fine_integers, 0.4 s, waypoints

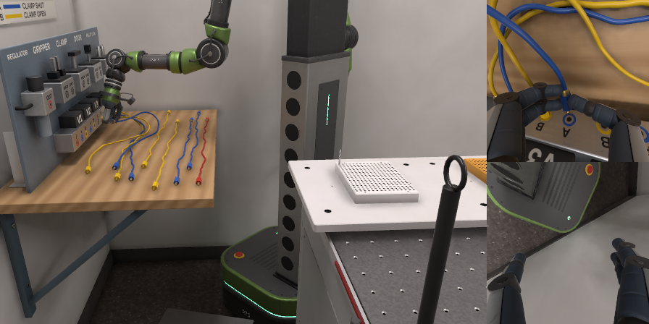R 5 -217 624, 37 16 -92, 78 48 40, 126, tips 0 -75 146, 12 74 147, -12 74 147. L 427 528 908, 32 -4 -94, -58 78 -24, 5, tips 0 8 126, 12 -13 131, -12 -13 131. Base. Camera -998 1221 1346, 67 -65 -37, -70 -71 -1
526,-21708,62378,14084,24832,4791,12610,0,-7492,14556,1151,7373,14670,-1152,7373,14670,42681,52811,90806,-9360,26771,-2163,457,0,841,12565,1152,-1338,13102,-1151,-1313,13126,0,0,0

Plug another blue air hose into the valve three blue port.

538,-21704,62380,14082,24829,4791,12610,0,-7483,14560,1151,7361,14675,-1152,7361,14675,43446,53776,90960,-9303,26676,-2110,0,0,-179,11950,1151,-142,12401,-1152,-23,12324,0,0,-2
